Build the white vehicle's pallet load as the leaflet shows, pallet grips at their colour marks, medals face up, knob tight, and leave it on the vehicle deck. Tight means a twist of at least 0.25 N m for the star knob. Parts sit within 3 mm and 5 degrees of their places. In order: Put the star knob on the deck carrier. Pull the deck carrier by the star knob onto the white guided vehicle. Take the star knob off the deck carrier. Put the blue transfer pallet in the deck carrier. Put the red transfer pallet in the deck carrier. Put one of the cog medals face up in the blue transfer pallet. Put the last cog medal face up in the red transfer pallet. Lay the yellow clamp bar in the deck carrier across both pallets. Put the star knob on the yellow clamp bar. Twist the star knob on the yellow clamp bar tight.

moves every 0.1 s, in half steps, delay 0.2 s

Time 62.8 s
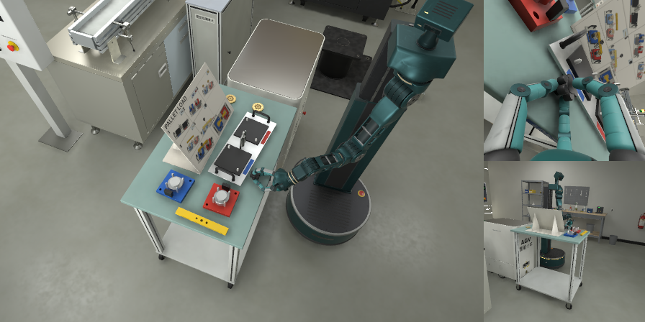C556 R528815432415539536516454587028t500478652i521512653m482510651e636797459

Rm492505502
hold
Rm493504502
R502504501m493504502
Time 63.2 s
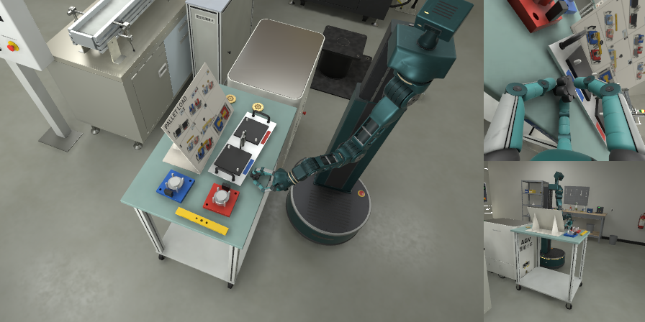C556 R528814432415539536516454587035t500475652i523513653m478512651e636797459

R504504500
R505506499m493504502
R505506499
R508506498i499500500m496502501
R517506494t500501500i497498499m501499499
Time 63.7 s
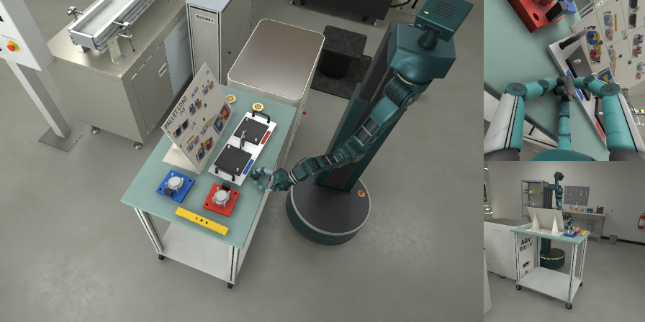C556 R528814432415539536516454587036t500475652i523513653m476514653e636797459

R529506490t500505498i493496497m507496497
R536504486t500507498i490494496m510494496
R537500485t500499501i502501501m499500501
R533484484m495503503
